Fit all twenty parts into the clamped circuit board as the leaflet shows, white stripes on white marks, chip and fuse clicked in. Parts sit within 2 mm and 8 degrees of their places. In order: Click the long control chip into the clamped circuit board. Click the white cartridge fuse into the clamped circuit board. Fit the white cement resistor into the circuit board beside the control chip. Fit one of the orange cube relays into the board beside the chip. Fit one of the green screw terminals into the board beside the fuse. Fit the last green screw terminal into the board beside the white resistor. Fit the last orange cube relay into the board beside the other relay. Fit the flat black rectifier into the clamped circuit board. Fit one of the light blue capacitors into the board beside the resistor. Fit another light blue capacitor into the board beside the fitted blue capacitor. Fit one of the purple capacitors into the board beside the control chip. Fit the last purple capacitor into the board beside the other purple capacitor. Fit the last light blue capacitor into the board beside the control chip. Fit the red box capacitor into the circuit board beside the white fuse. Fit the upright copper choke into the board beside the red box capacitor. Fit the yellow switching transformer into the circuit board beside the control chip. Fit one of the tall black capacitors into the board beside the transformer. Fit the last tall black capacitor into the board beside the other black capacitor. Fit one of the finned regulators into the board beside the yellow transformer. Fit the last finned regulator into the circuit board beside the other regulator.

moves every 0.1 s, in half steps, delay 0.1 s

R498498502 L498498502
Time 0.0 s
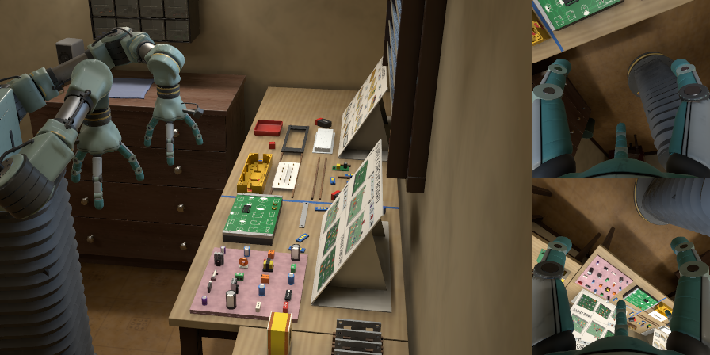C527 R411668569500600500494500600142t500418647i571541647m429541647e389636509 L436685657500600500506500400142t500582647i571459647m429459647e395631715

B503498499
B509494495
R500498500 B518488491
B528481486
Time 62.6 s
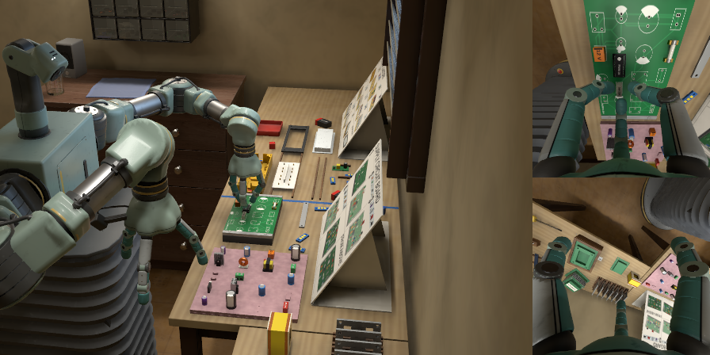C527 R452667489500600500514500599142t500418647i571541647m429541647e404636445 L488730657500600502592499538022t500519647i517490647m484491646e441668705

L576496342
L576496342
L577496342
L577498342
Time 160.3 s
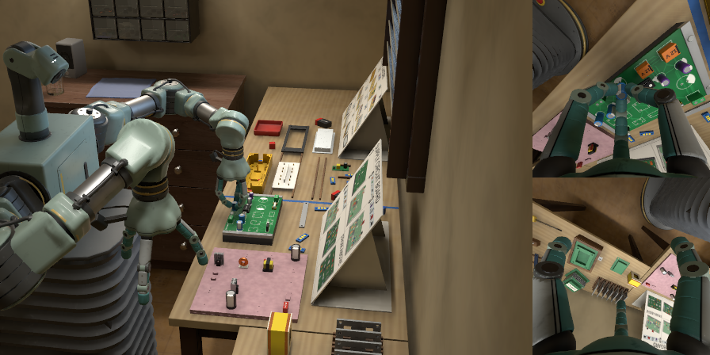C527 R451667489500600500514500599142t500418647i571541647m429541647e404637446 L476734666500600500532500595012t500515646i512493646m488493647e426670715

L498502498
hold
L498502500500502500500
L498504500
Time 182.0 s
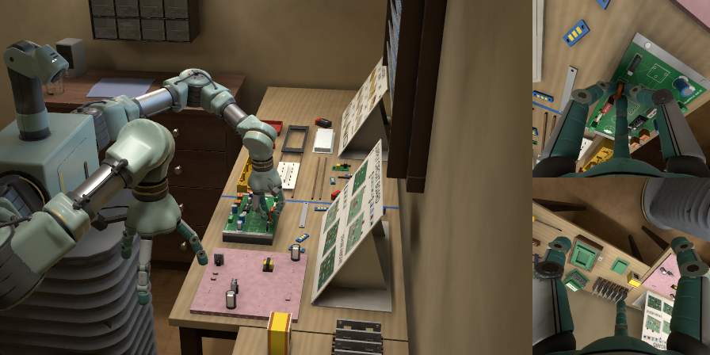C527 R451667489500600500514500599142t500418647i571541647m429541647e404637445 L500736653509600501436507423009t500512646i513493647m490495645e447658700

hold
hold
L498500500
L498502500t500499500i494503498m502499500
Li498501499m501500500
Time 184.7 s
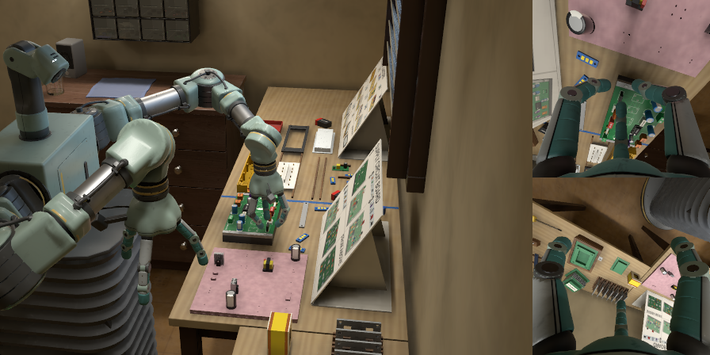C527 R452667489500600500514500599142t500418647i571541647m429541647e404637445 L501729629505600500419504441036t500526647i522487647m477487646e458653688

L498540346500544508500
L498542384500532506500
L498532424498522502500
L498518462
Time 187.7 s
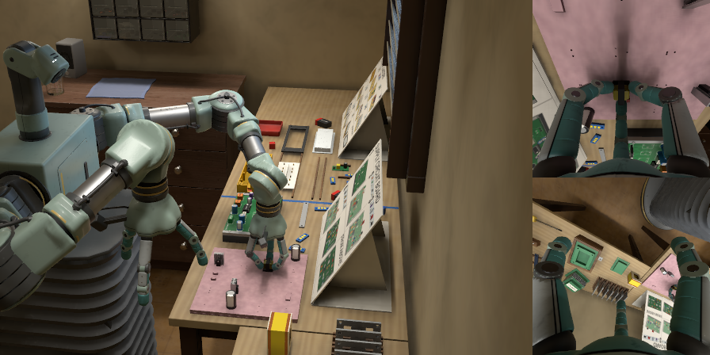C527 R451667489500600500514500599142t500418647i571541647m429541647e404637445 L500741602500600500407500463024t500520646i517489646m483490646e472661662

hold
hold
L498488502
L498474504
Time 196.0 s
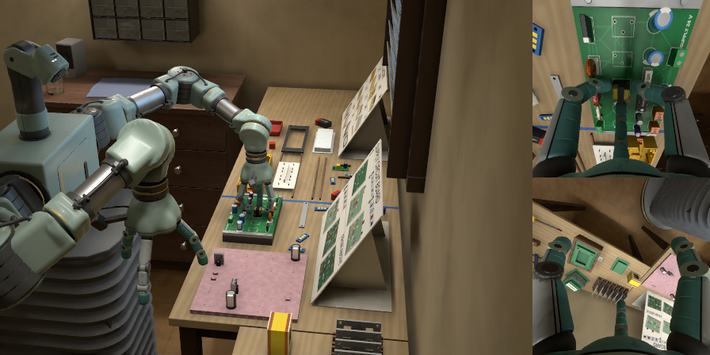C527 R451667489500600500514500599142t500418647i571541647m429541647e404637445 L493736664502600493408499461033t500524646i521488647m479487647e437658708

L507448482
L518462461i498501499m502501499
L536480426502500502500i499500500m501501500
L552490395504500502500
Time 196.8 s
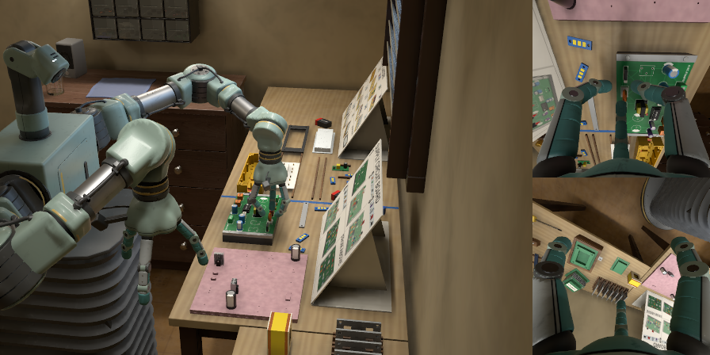C527 R452667489500600500514500599142t500418647i571541647m429541647e404637445 L505728640500600496408499462032t500524646i521488647m480488647e458652688

L565508362
L557516377504502500500
L543518410
L527516442
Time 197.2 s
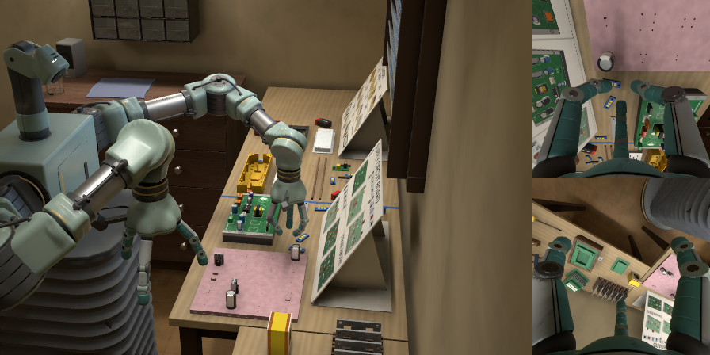C527 R451667489500600500514500599142t500418647i571541647m429541647e404637445 L516730618500600500407500463032t500524646i521488647m480488647e470654666

L513508473
hold
hold
L498498502500500500500
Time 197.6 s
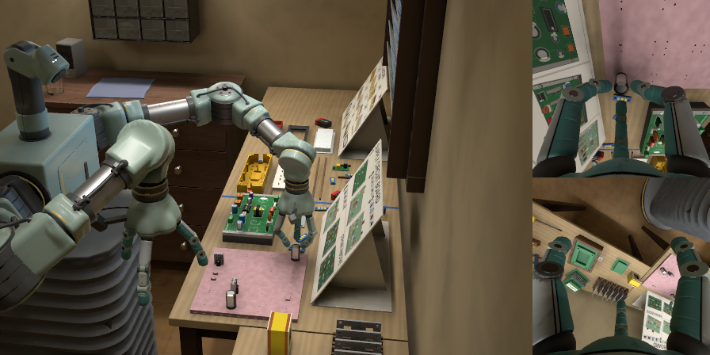C527 R451667489500600500514500599142t500418647i571541647m429541647e404637445 L518732612500600500407500463032t500524646i521488647m480488647e471655663

hold
hold
L498500502
L498502502
L498508502
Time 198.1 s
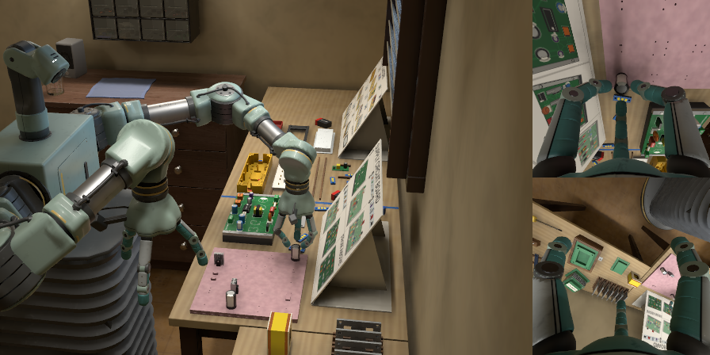C527 R451667489500600500514500599142t500418647i571541647m429541647e404637445 L519732613500600500407500463032t500524646i521488647m480488647e471655662

L498514500
L498520500
L498520500
L498516502
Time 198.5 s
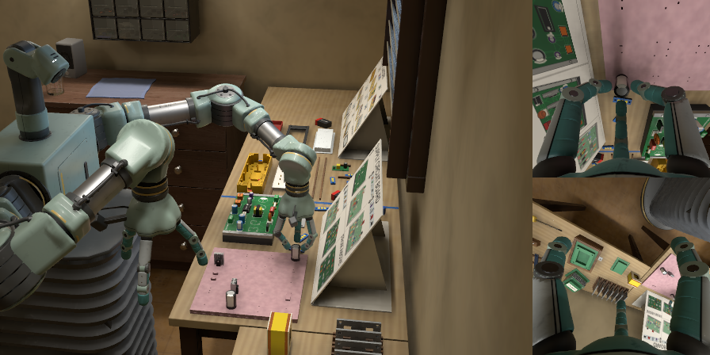C527 R451667489500600500514500599142t500418647i571541647m429541647e404637445 L519734612500600500407500463032t500524646i521488647m480488647e471656662

L498510502
hold
hold
hold
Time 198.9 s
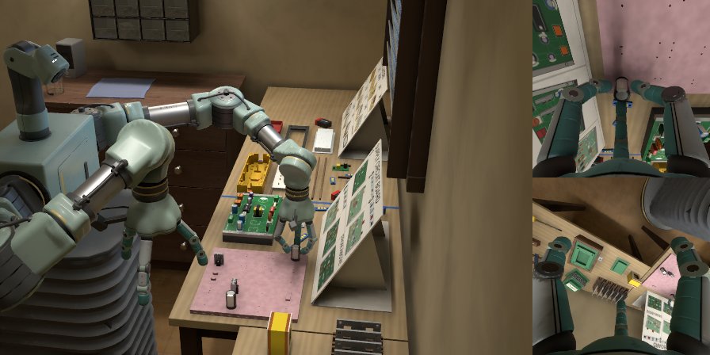C527 R451667489500600500514500599142t500418647i571541647m429541647e404637445 L519737613500600500407500463032t500524646i521488647m480488647e472658662

Lt500496501i495503500m505503500
hold
Lt500495500i495503500m505503500
Lt500494500i495503500m505503500
Lt500498499i497502499m501501499
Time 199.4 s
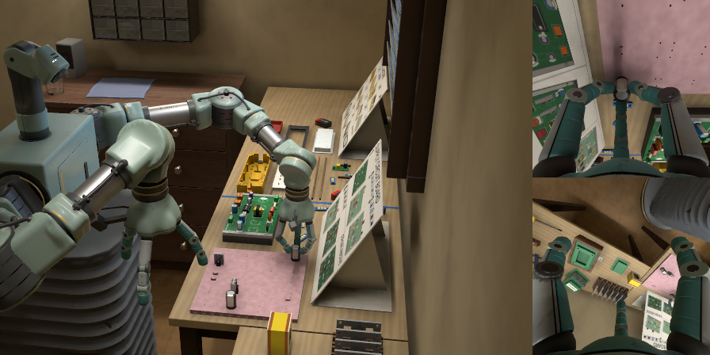C527 R451667489500600500514500599142t500418647i571541647m429541647e404637445 L519737613500600500407500463023t500520647i516490647m484490647e472658662

Lt500496498i495503497m506503497
L498500502t500493496i492505495m509505495
Lt500495498i495503497m506504497
hold
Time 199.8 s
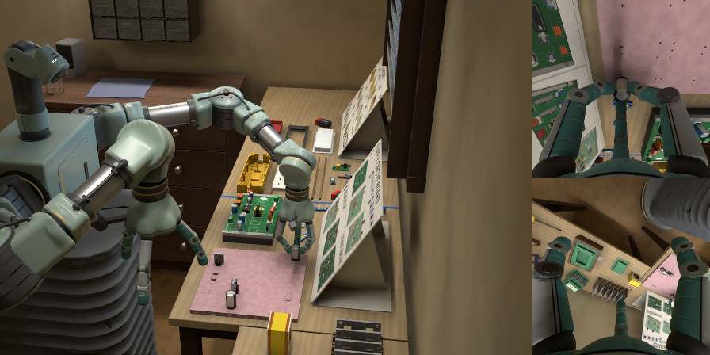C527 R451667489500600500514500599142t500418647i571541647m429541647e404637445 L519737613500600500407500463020t500519647i515491647m484491647e472658662

hold
hold
hold
L496498502
L496498504
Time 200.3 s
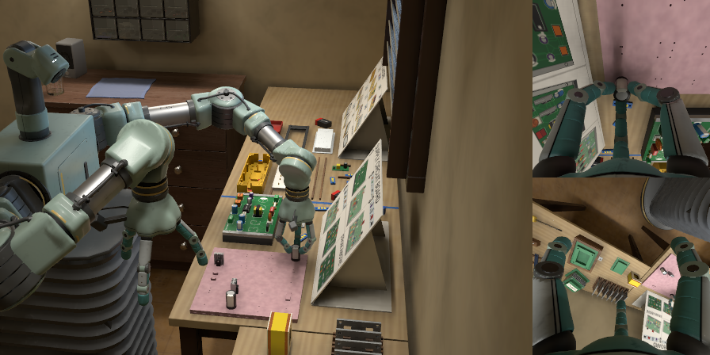C527 R451667489500600500514500599142t500418647i571541647m429541647e404637445 L519737613500600500407500463021t500519647i515491647m484491647e472658662

hold
hold
hold
L498488502
L496472504
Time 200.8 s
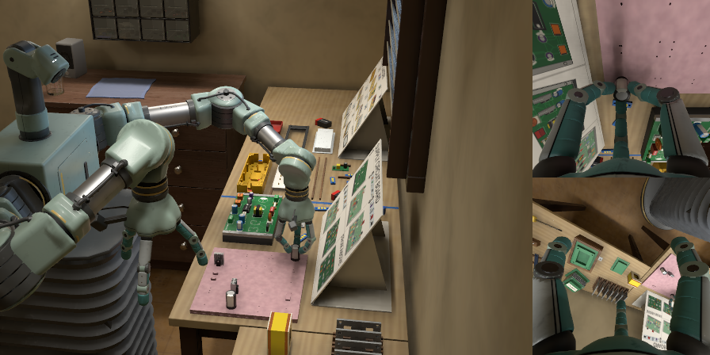C527 R451667489500600500514500599142t500418647i571541647m429541647e404637445 L518737613500600500407500463021t500519647i515491647m484491647e471658662

L491440521
L480416543
L465414586
L451428623
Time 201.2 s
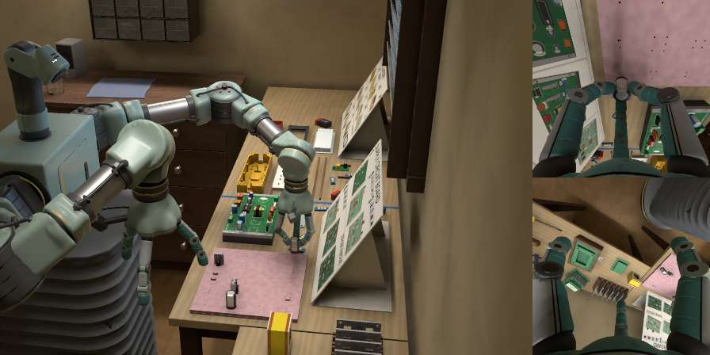C527 R451667488500600500514500599142t500418647i571541647m429541647e404637445 L517728617500600500407500463021t500519647i515491647m484491647e468651669

L440456651
L435478666t500495498m506505497
L433492670t500494498i494504498
L433498670t500495498i495503498m505504497
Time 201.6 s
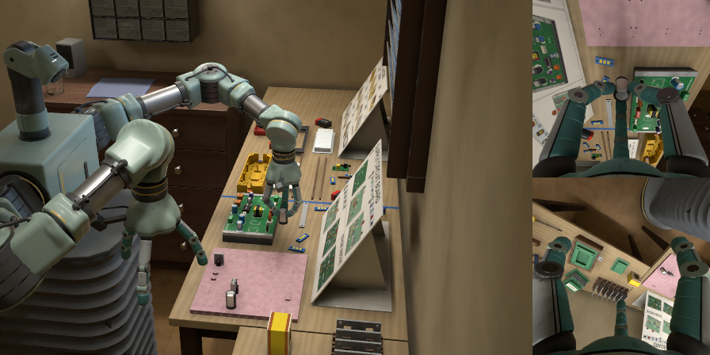C527 R451667489500600500514500599142t500418647i571541647m429541647e404637445 L510721637501600500407500463021t500519647i515491647m484491647e459648685

L435504664
L438514652m506504497
L450532619m505504498
L464546582
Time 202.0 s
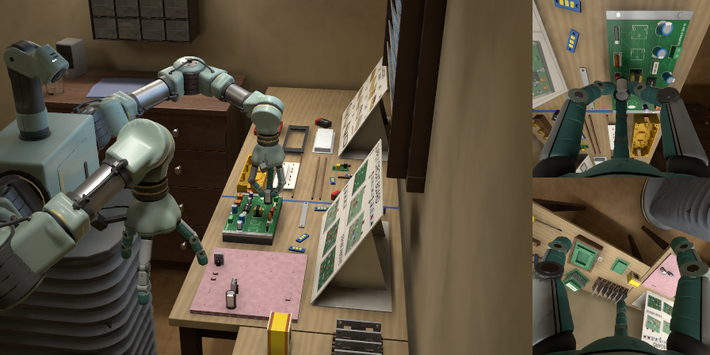C527 R451667489500600500514500599142t500418647i571541647m429541647e404637445 L500722664500600499407500463021t500519647i515491647m484491647e442650704

L480546543
L491536519
L496520504502500500500
hold
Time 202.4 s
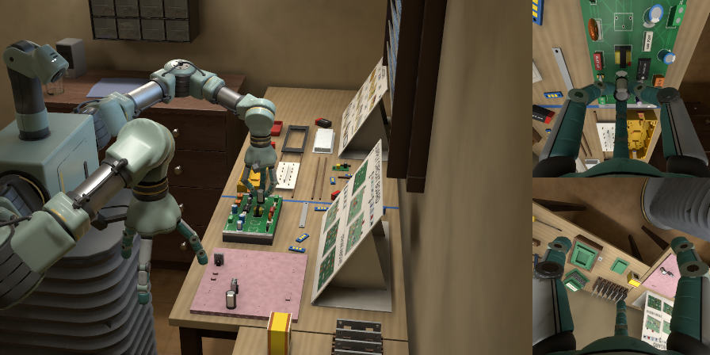C527 R451667489500600500514500599142t500418647i571541647m429541647e404637445 L495729674500600499407500463021t500519647i515491647m484491647e436654709

hold
hold
hold
hold
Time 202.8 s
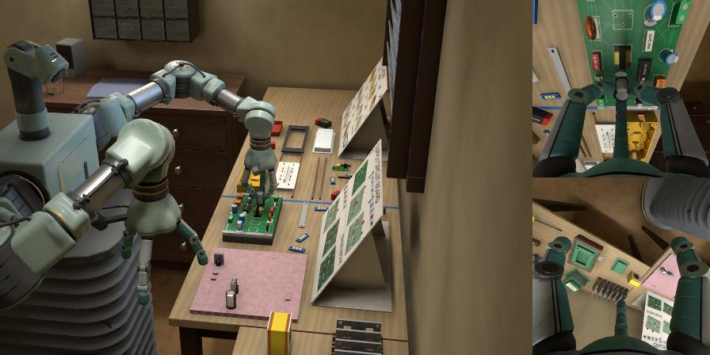C527 R451667489500600500514500599142t500418647i571541647m429541647e404637445 L495730674500600500407500463021t500519647i515491647m484491647e436654709

L498496500
hold
L498494498
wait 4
L500498500498502500500
L500500500498504500500
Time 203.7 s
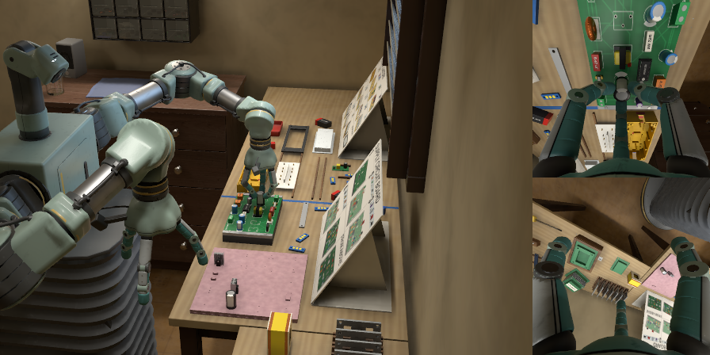C527 R451667489500600500514500599142t500418647i571541647m429541647e404637445 L495730674500600500407500463021t500519647i515491647m484491647e436654709

hold
L500502500
L498502500
L498504500
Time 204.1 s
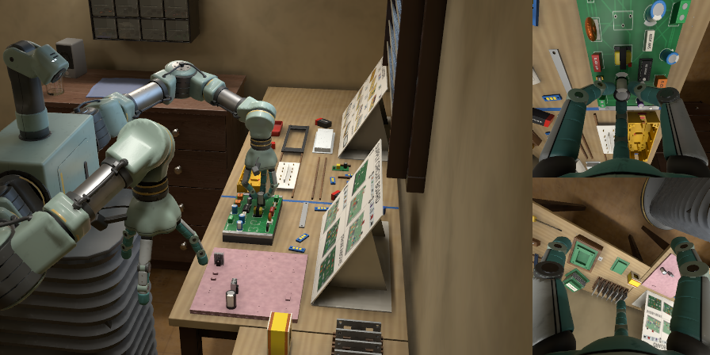C527 R451667489500600500514500599142t500418647i571541647m429541647e404637445 L496731674500600499406500465021t500519647i515491647m484491647e436654709

L498506500
L498506500
hold
hold
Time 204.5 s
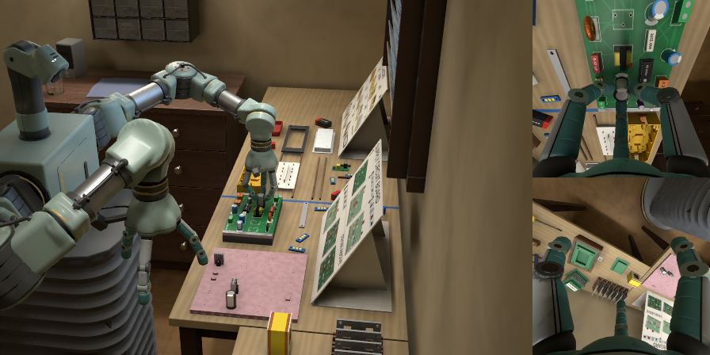C527 R451667489500600500514500599142t500418647i571541647m429541647e404637445 L496732674500600499406499465021t500519647i515491647m484491647e436655709

hold
L498500498
L498502498t500497499i497503499m505503498
Lt500499499i499501499m502501499
Lt500501500i501500500m499500500
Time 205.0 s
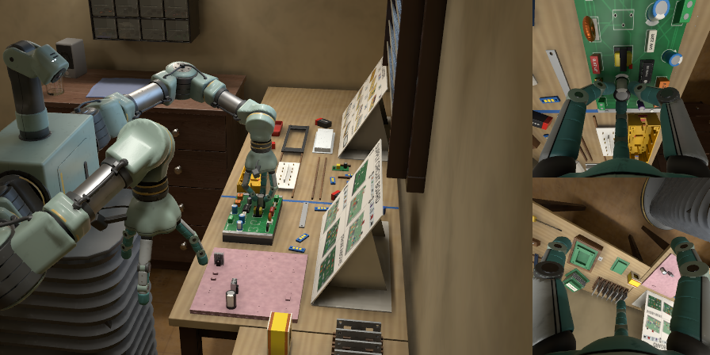C527 R451667489500600500514500599142t500418647i571541647m429541647e404637445 L496732674500600499406500465021t500520647i515491647m484491647e436655709

Lt500502500i502499500m498499500
Lt500502500i502499500m498499500
hold
Li502499500m498499500
Lm499500500
Lt500499500
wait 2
L498488500
L498476500
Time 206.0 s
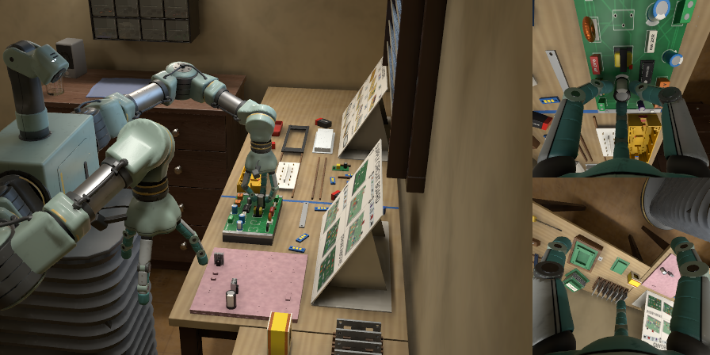C527 R451667489500600500514500599142t500418647i571541647m429541647e404637445 L496733674500600499406499465027t500521647i519489647m481489647e436655709

L496462498500502500500
L495454488t500503500i502499500m498499500
L490462458500508500500
L488476423500514500500t500502500e529478476
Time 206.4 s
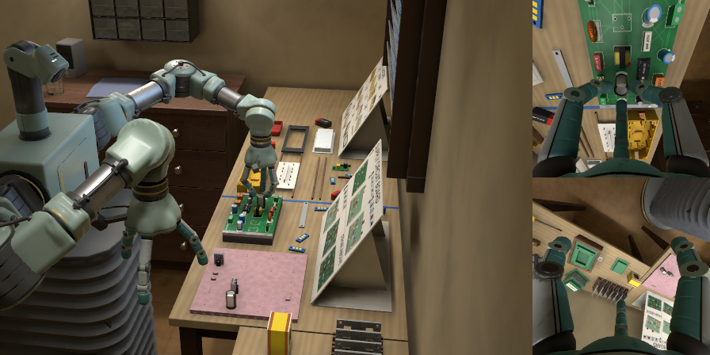C527 R451667489500600500514500599142t500418647i571541647m429541647e404637445 L495727673500600499406499465029t500523647i519488647m480489647e436654709

L481490381500522500500
L478494349500526500500
L473496331500530500500
L470496323500532500500
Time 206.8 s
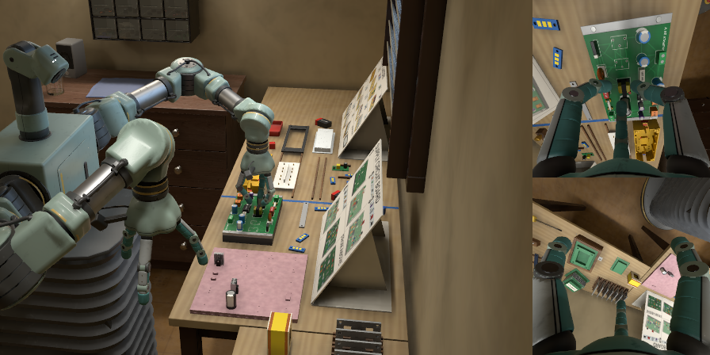C527 R451667489500600500514500599142t500418647i571541647m429541647e404637446 L493725655500600500403500477032t500524647i520488647m479488647e442650704

L468498321500532500500
L468498321500532500500
L468498321498532500500
L468498321498532500500
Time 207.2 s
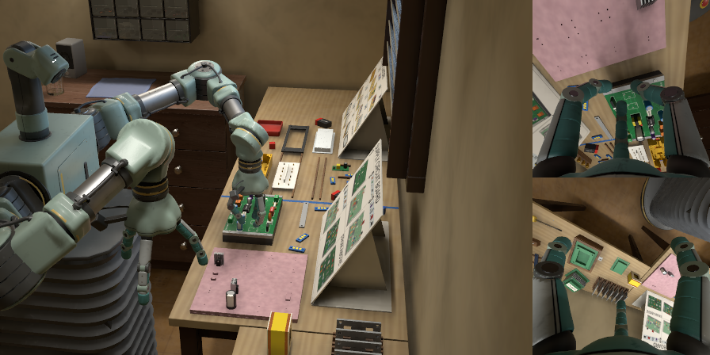C527 R451667489500600500514500599142t500418647i571541647m429541647e404637446 L488725626500600501400500494032t500524647i520488647m479488647e456648689

L470498321498532500500
L470498321498532500500
L470500321500530500500
L468504323500530500500
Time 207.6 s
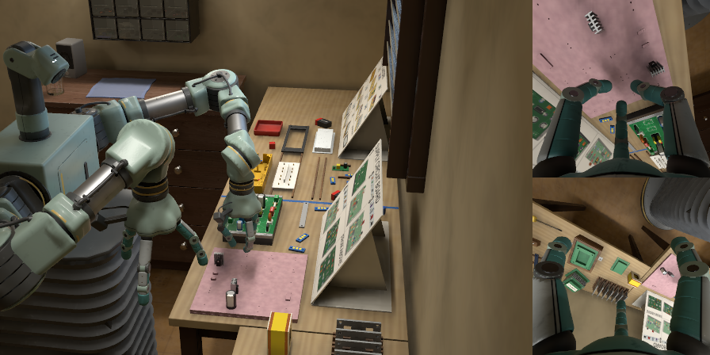C527 R451667489500600500514500599142t500418647i571541647m429541647e404637445 L484725597500600500401500513032t500524647i520488647m479488647e469648666

L471516333498530498500
L474528349498528498500
L480532387498520500500
L486526427498514500500
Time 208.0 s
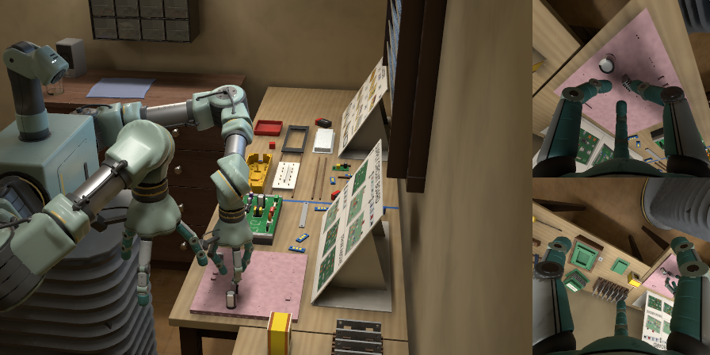C527 R451667488500600500514500599142t500418647i571541647m429541647e404637446 L479729570500600501404500528032t500524647i520488647m479488647e475649640

L492516464
hold
hold
hold
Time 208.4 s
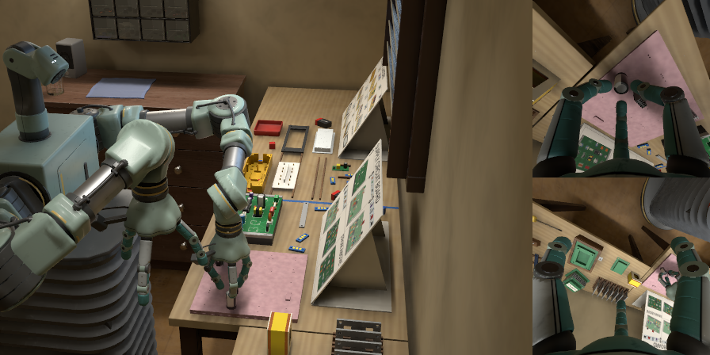C527 R451667489500600500514500599142t500418647i571541647m429541647e404637446 L478732563500600500405500533032t500524647i520488647m479488647e476652631

hold
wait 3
L498498504
hold
hold
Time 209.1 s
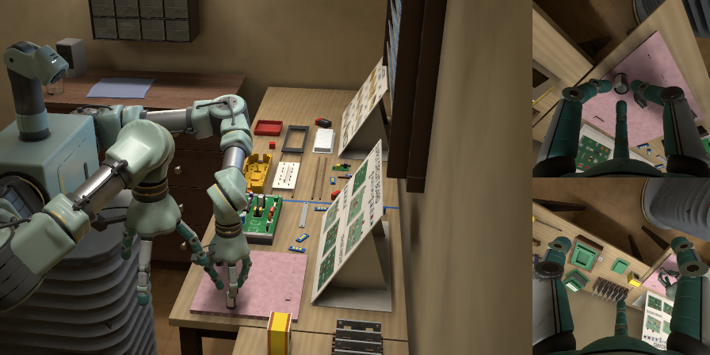C527 R451667489500600500514500599142t500418647i571541647m429541647e404637446 L478732563500600500405500533032t500524647i520488647m479488647e476652631

hold
L498500502
L498504502
L498510502
L498516502
L498520502
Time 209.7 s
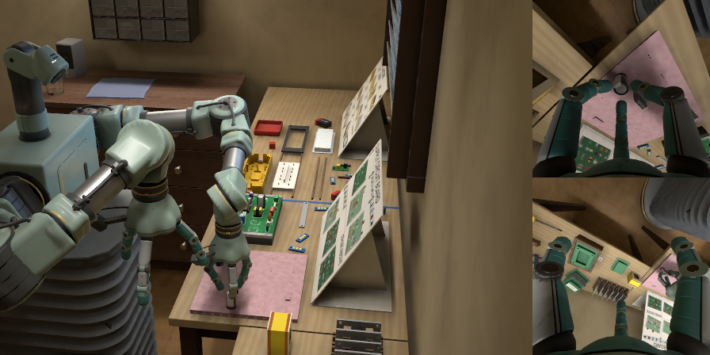C527 R451667489500600500514500599142t500418647i571541647m429541647e404637446 L478733563500600500405500533032t500524647i520488647m479488647e476653631

L498520502
L498516502
L498510502
hold
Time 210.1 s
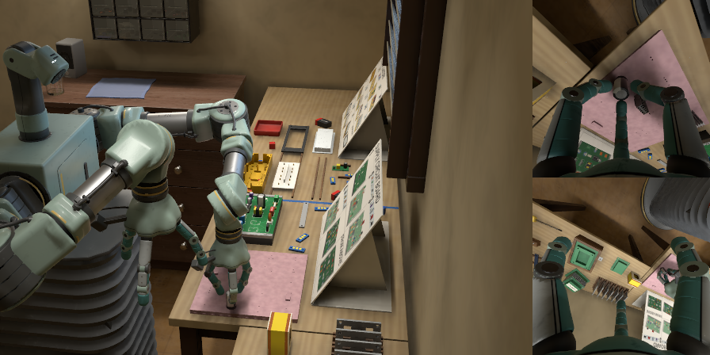C527 R451667489500600500514500599142t500418647i571541647m429541647e404637446 L478736563500600500405500533032t500524647i520488647m479488647e476656630

hold
hold
Lt500494500i495503500m505503500
hold
Lt500494500i495503500m506503500
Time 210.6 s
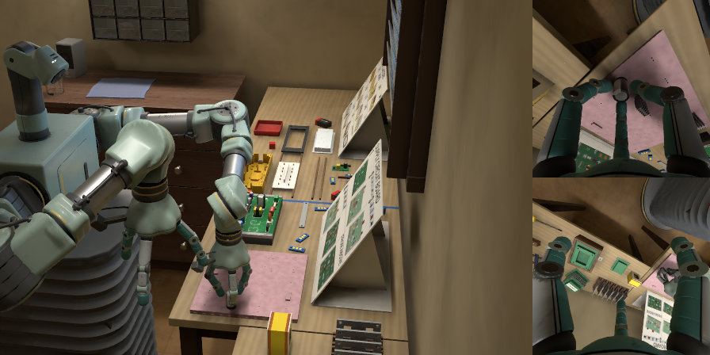C527 R451667489500600500514500599142t500418647i571541647m429541647e404637446 L478737563500600500405500533030t500523647i520488647m480489647e476656630

Lt500494499i495503499m506503499
Lt500498499i497502499m503502499
Lt500495497i493504496m507504496
Lt500494497i492505495m508505495
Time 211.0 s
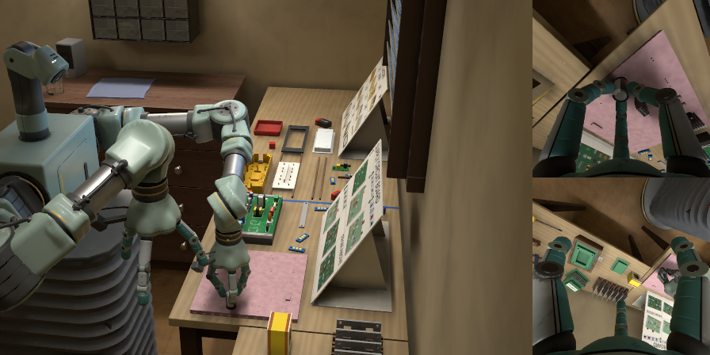C527 R451667489500600500514500599142t500418647i571541647m429541647e404637446 L478737563500600500405500533021t500518647i516490647m484491648e476656630

Li492505496
Li493504497
Lm508504497
hold
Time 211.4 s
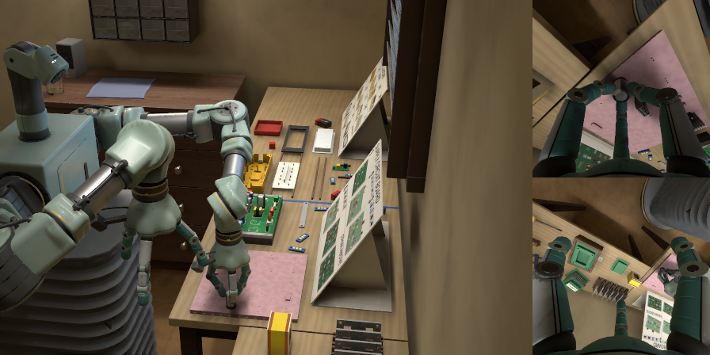C527 R451667488500600500514500599142t500418647i571541647m429541647e404637446 L478737563500600500405500533020t500518647i515491646m484491647e476656630

hold
L498488504
L498472508500496500500
L502440528500482500500
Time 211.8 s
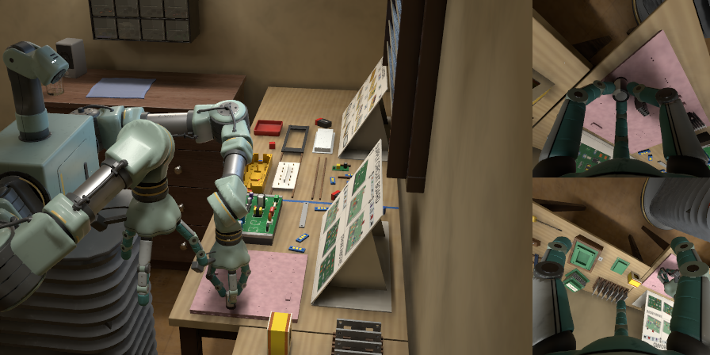C527 R451667489500600500514500599142t500418647i571541647m429541647e404637446 L478737563500600500405500533020t500518647i516491647m484491647e476656630

L507412554500462500500
L513402593500432498500
L517410629500406500500
L520440655500388500500
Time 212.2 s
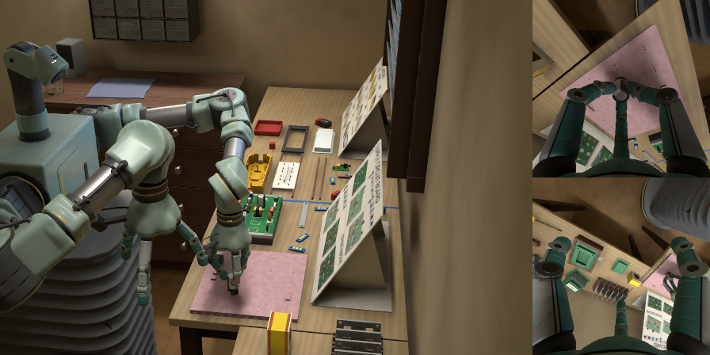C527 R451667488500600500514500599142t500418647i571541647m429541647e404637446 L479726570500600500401500516020t500518647i516491647m484491647e475648638

L521466665500378500500
L523486667500376500500
L523494669500374502500
L523496669500376502500
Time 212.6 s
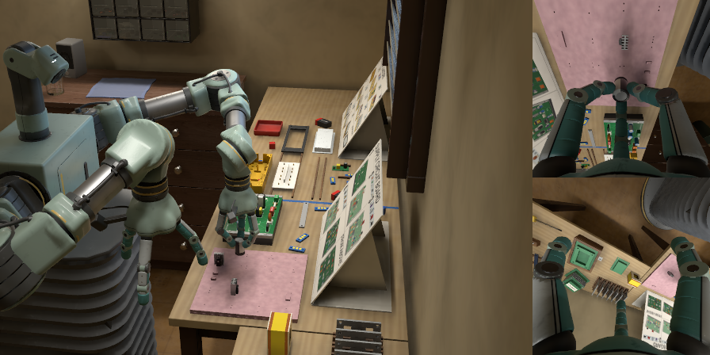C527 R451667489500600500514500599142t500418647i571541647m429541647e404637445 L484718598500600499416500445020t500518646i516491647m484491647e467646669

L521498669500374500500
L521498669502374500500
L521498669502374500500
L521498669502376500500
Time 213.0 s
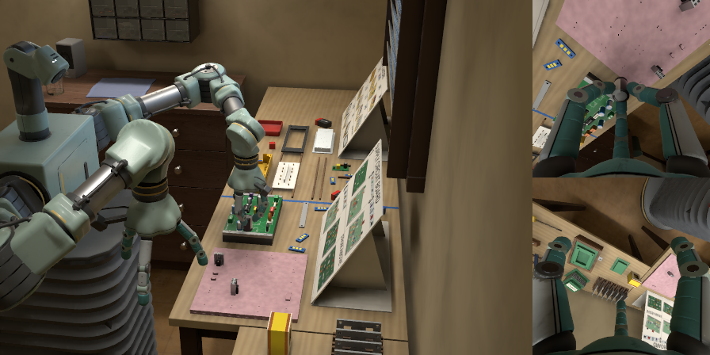C527 R451667489500600500514500599142t500418647i571541647m429541647e404637445 L488718626500600500472500404020t500518646i516491647m484491647e455650691

L523498669500376500500
L523498669500376500500
L523498669500376500500
L521498669502376500500
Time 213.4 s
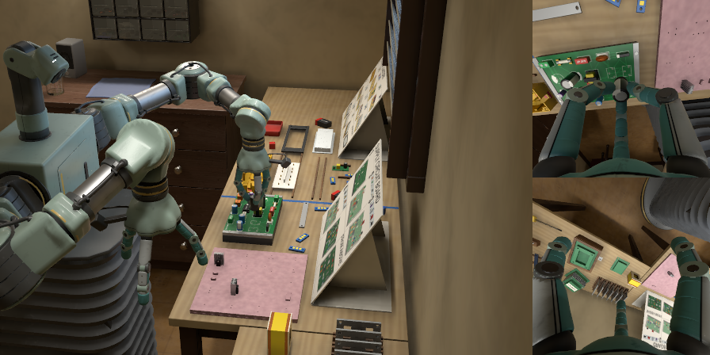C527 R451667489500600500514500599142t500418647i571541647m429541647e404637445 L492718650500600499532499405020t500518646i516491647m484491647e444653702

L521500663502380502500
L518512641502396500500
L514526611502416500500
L508548570502446500500
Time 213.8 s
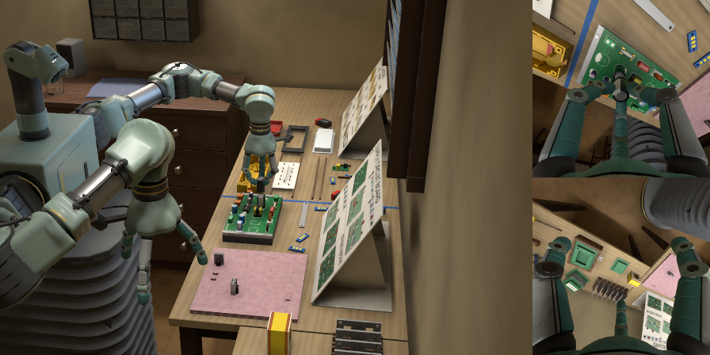C527 R451667489500600500514500599142t500418647i571541647m429541647e404637445 L496719676500600500584500446020t500518646i516491647m484491647e434656710

L502560536
L499554514500490500500
L498538504
L498520500
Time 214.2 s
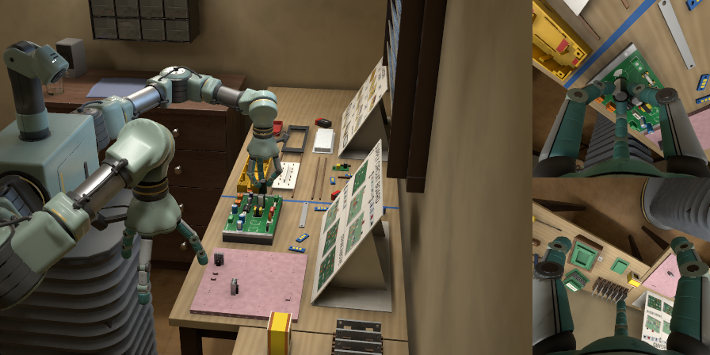C527 R451667489500600500514500599142t500418647i571541647m429541647e404637446 L497728685499600500595501468020t500518646i516491647m484491647e432660712

hold
hold
hold
hold
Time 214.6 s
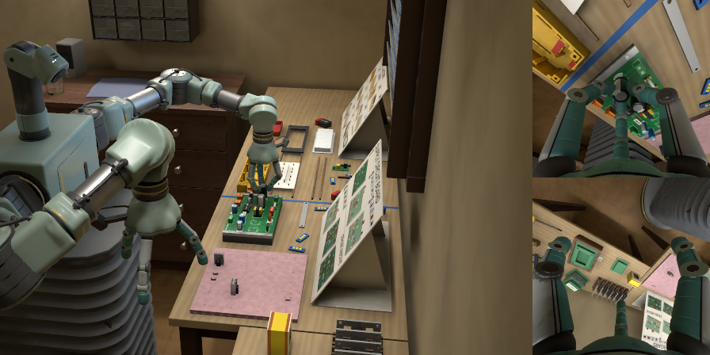C527 R451667489500600500514500599142t500418647i571541647m429541647e404637446 L497730685500600500595500468020t500518646i516491647m484491647e432661712

hold
L498496498
L498496496
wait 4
L498498498500504500500
L498498498500506498500
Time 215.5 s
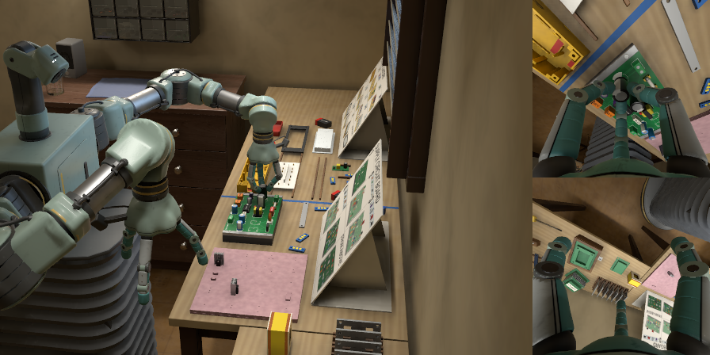C527 R451667489500600500514500599142t500418647i571541647m429541647e404637446 L497730685500600500595500468020t500518646i516491647m484491647e432661712

L498500498500506498500
L498502500
L498502500500502500500
L498504500
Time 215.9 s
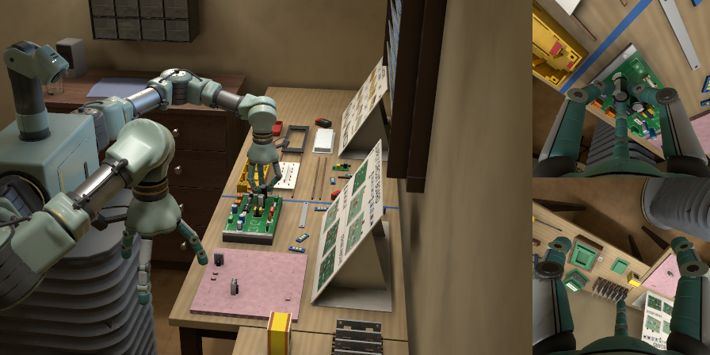C527 R451667489500600500514500599142t500418647i571541647m429541647e404637446 L497731685500600500594500465020t500518646i516491647m484491647e432661712

L498504498
L498506498
hold
hold
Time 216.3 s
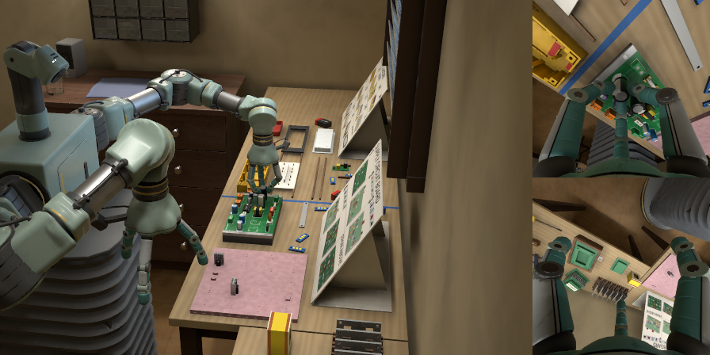C527 R451667489500600500514500599142t500418647i571541647m429541647e404637446 L497732685500600500594500465020t500518646i516491647m484491647e432661712

L498498500
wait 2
L498498500
L498500500t500496499i495503498m506504497
Lt500499499i498501499m502501499
L498500498t500501500i501500500m499500500
